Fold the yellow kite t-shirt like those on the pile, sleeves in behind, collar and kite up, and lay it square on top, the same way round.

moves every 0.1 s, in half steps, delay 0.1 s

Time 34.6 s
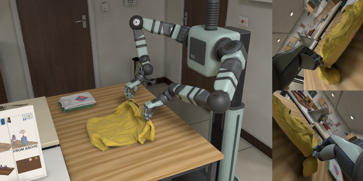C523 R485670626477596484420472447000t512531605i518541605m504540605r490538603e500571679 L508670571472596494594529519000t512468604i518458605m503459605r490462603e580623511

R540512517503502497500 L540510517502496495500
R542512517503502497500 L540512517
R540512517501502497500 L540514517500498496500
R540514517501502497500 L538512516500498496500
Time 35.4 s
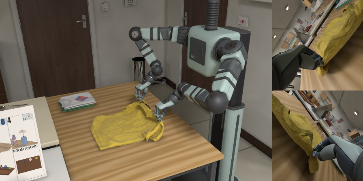C523 R502676633483598489417479449000t512531605i518541605m504540605r490538603e498589684 L525676578480598495595521523000t512468604i518458605m503459605r490462603e578624513

R531512515503502497500e522566551 L530510513500498496500e501512506
R524508511e519550538 L524510509500498496500e502512504
R518504505502500499500e515532524 L518506505e501502502
Le503504501
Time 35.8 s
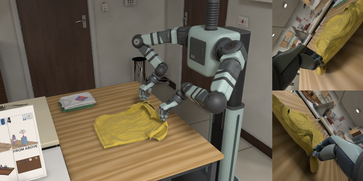C523 R508679635485598491416482449000t512531605i518541605m504540605r490538603e502603694 L530679581483598495595517525000t512468604i518458605m503459605r490462603e577625514

R504500500
R504500500500500500500
hold
R504498500
hold
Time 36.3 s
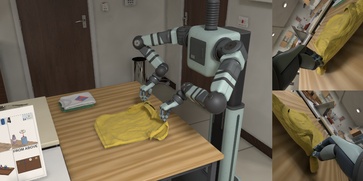C523 R508679635485598491415483449000t512531605i518541605m504540605r490538603e503606695 L531679581483598495595517525000t512468604i518458605m503459605r490462603e577626515

hold
L502500499
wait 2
R514500498498500501500e520536526 L508502503
R522502501e549570553 L514504507501498502500
R526506509496502502500e574586570 L519504509500498504500
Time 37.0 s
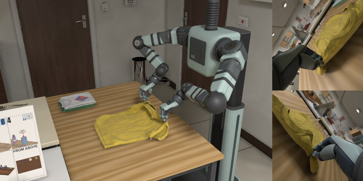C523 R509679635485598491416482449000t512531605i518541605m504540605r490538603e504608697 L531679581483598495595517525000t512468604i518458605m503459605r490462603e577625515

R524506509497504503500e584586568 L522504510498498505500
R523506512498504505500e589580559 L524506509498498505500
R524508511498504505500e591568548 L524510509498496505500
R526512510496504506500e588556538 L526512509498496505500
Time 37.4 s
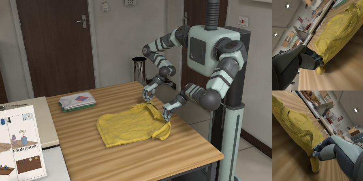C523 R513680637483598490415480451000t512531605i518541605m504540605r490538603e521626711 L535680583480598494594520526000t512468604i518458605m503459605r490462603e571623517

R529514511496504506500e584546527 L528514510498496505500
R530516513497504508500e572538519 L529516511499496507500
R530518513497506508500e559530511 L529518511499496507500
R527520512496506506500e549522507 L526520510498496505500
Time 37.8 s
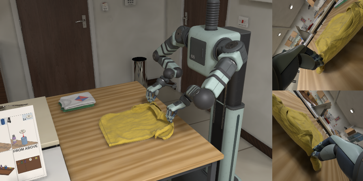C523 R518683639478597488415475454000t512531605i518541605m504540605r490538603e538636717 L540683585476597493592525529000t512468604i518458605m503459605r490462603e566624522

R526522509496504506500e542516506 L526524510496496506500
R526524509498504505500e540514507 L524524509496496506500
R523524507498504505500e539512505 L521524508499496507500
R522526506498504505500e535512506 L521526508498496505500
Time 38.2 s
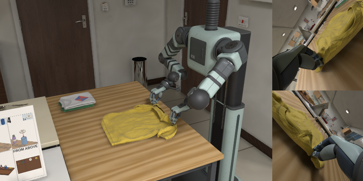C523 R522688641473596487414470457000t512531605i518541605m504540605r490538603e547640719 L545688587472596490590529531000t512468604i518458605m503459605r490462603e563628529

R518524505498502505500e530508504 L518526505498498505500
R515520504498502505500e525506502 L515522504497498503500
R511516504e519504503 L510514502499498503500
R508512503499502503500e516504502 L507510501
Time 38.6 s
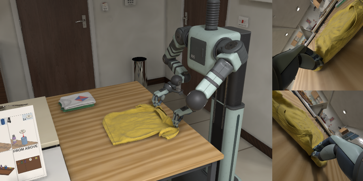C523 R526693643470594486415467460000t512531605i518541605m504540605r490538603e554641719 L548693588469594488589533532000t512468604i518458605m503459605r490462603e561632534

L505506502
L504502500
hold
hold
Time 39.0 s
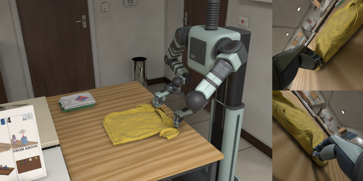C523 R526694643469594486415465461000t512531605i518541605m504540605r490538603e556642719 L549695589469594488588533533000t512468604i518458605m503459605r490462603e562633536

Rt506536480 Lt505465480
Rt504527487i498487493m500496496r499506501 Lt504475487i498514493m500504496r499494501
Rt501504497i500506500m499511500r498520502 Lt501498498i499494500m500489500r499482501
Rt501485500i500521500m500521501r500524500 Lt501517500i500480500m500479500r499477501
Rt501480500i500521500m500523500r501520499 Lt501522500i500477500r500481499
Rt500477501i499521499m500518500r501511498 Lt501522501i500480499m501486500r501490499
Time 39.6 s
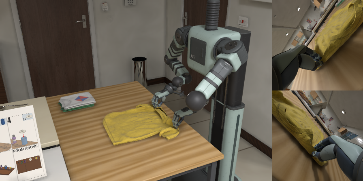C523 R526694643469594486415466461004t512531603i518548606m503549605r488554604e556642719 L549695589469594488588533533004t512468603i517452606m503450605r488448604e562633536

Rt500489500i499510499m500509499r501506499 Lt500510500i500491499m500492500r501493499
Rt500497500i499503500m500503500
Rt500501500 Lt500499500
Rr500501500
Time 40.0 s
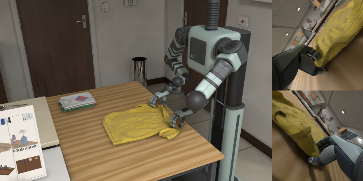C523 R526694643469594486415466461042t513512604i517566605m503566605r490565602e556642719 L549695589469594488588533533041t513488604i518434605m503435605r489435603e562633536

Rm500499500
R504500500499500498500 L504500500
R507500501501500497500e511498504 L507500501
R510500502503500497500e516498506 L511500504501500497500
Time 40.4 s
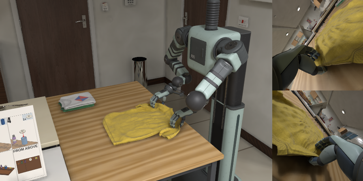C523 R527694643469594486415466461041t513513604i517565605m503566605r490566602e556642720 L549695589469594488588533533040t513487604i518434605m503435605r489434603e562633536

R512498503502500495500e516498506 L513498505503500497500
R514498503502500495500e514498507 L514498503503500497500
R512498503502500495500e513498505 L512498503502500495500
R511498504502500495500e513496505 L511498504
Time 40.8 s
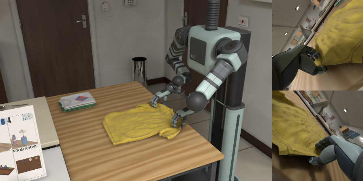C523 R529694644472595487413469460040t513513604i517565605m503566605r490566602e559641721 L551695589471595489589531533040t513487604i518434605m503435605r489434603e562634535

R511498504502500495500e513496505 L511498504502500495500
R510498502504500494500e513498505 L510498502502500495500
R510498502502500495500 L510498502502500495500
R508496499502500495500e480502494 L510496502502500495500
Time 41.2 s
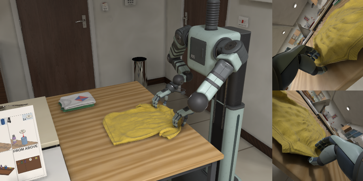C523 R531694645476597489412474460040t513513604i517565605m503566605r490566602e562641722 L553694590475596490590527534040t513487604i518434605m503435605r489434603e564635534

R509496500502500495500e450504485 L508496503502500495500
R504496505503500497500e453502488 L505496502502498495500
R502496506503500497500 L504496500
R503496503501500497500 L506496499501500497500
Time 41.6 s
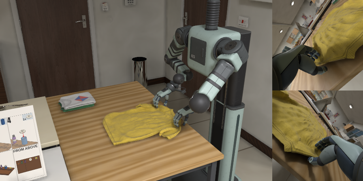C523 R532694645480597490411478459040t513513604i517565605m503566605r490566602e555641720 L555694591478597492591523535040t513487604i518434605m503435605r489434603e565635533

hold
R504500500
L500500500502500499500
hold
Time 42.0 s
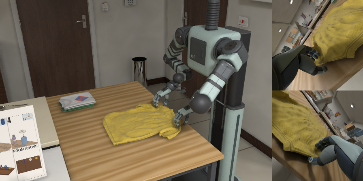C523 R532693646481598491411479459040t513513604i517565605m503566605r490566602e554641720 L555693591480598492591522535040t513487604i518434605m503435605r489434603e566635532

L502498499500500500500
hold
hold
L503500501
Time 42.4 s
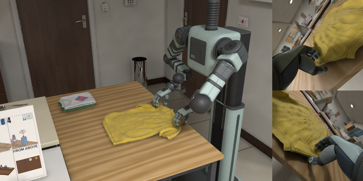C523 R532693646481598491411479459040t513513604i517565605m503566605r490566602e555641720 L555693591480598493591521535040t513487604i518434605m503435605r489434603e566635532

hold
R502496499499498498500t500503500i500497500m500497500r500497500 L500498500499502498500t500497500i500503500m500503500r500504500
R501490497497494493500t500505500i500495500m500495500r500495500 L499490498501504497500t500495500i500504500m500505500r500506500
R498482494493486490500i500495500m500495500r500495500e470454531 L496482495503506492500t500495500i500505500m500505500
R492476491487480486500t500504500i500495500m500495500r500495500 L493476494504510489500t500496500i500504500
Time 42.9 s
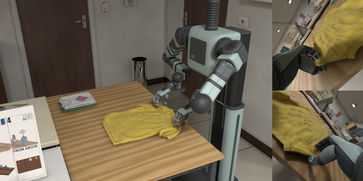C523 R532692645485598489412481457034t513515604i517562605m503562605r490563602e553639721 L555692591482598493592520533034t513484604i518437605m503438605r489438603e566635531

R487472484488476483500t499500500i500499500m500499500r500496500 L488474492503516488500t500497499i500501500
R476470471496474482500t500507499i500496499m500498499r500494500 L484476487503522488500t500489498i500505499m500503499
R467472460503476486500t499500500i500499500m500499500r500499500 L479482481502524490500t500499500i500501500m500501500
R461476451507480491500t500501500 L478486479503524492500t500496500i500502500m500502500
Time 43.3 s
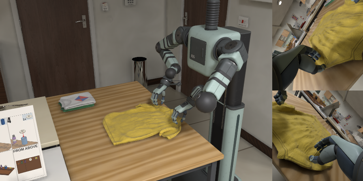C523 R529687641498598483419488443027t513519604i517558605m503559605r490557602e542624728 L552687589490599497597511521024t513477603i518441604m503441605r489440602e569629523

R458482444508482492500t501507499i500495500m500497500r500498500 L479490481501522493500t500505501i500499501m500499500
R455484441508484494500t500501500i500501500m500501500r500501500e426482456 L479492481500522496500m500499500
R455486441509486496500m500501500e419488439 L479492481501522497500
R452488440510488498500 L479494481501520497500
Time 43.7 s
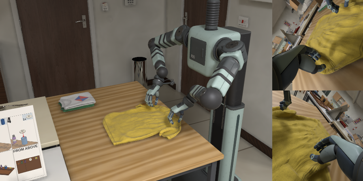C523 R521684631504599487425494434021t513523604i517556605m503557605r490557602e529617723 L548686586493600499599507507026t513479604i518441605m503441605r489440602e572621515

R452490440508488499500 L480496485502518495500
R453490437508486499500r500501500 L484496489502518495500e455414507
R456492439506486499500 L486496482499518498500e446396517
R457494436504484500500 L485496476497518499500e460406519
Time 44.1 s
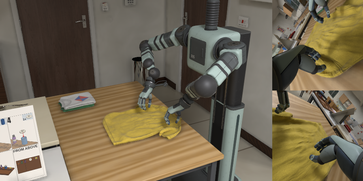C523 R509681617505600494432499427026t513521604i517559605m503559605r490559602e514616708 L543685582496600501600504491028t513481604i518441605m503440605r489440602e566606514

R459498435504484500500 L486496478499516498500e486436504
R460496432503482501500 L490498482501516497500
R461498434502480504500 L492500482499516498500e510476489
R460498432502480504500 L494500481499516498500e511476486
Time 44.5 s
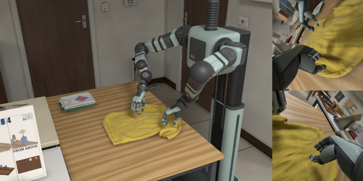C523 R499681603506600497441501419026t513521604i517559605m503559605r490559602e506617694 L540685578498600500598502479028t513481604i518441605m503440605r489440602e561591515

R460500432502480504500 L493498483499516498500e513476485
R462500432502480504500 L495500483499516498500e517486488
R462502433502478504500 L495500485500516500500e514484487
R464500433500478504500 L497500484500514500500e511484491
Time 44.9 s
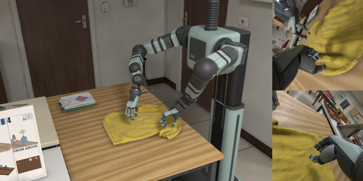C523 R490681589504600499454501411026t513521604i517559605m503559605r490559602e502616681 L538684574499600500595501468028t513481604i518441605m503440605r489440602e564587513

R466504432500480504500 L497500484499512498500e514490492
R465502430499480503500 L497500484499512498500e515490489
R466504432501478502500 L498500486499512498500e513490490
R468506431502478504500 L500502485500512500500e511490491
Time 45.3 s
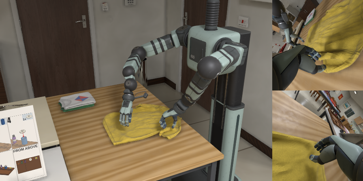C523 R483683575502600500468501405026t513521604i517559605m503559605r490559602e501615665 L537685571500600500591500459028t513481604i518441605m503440605r489440602e567585511

R469508433500478504500 L502502484500510500500
R472508440499480503500 L503504488500508500500
R477506453499484503500 L503502492500506500500
R486504467501488502500 L504500494500506500500
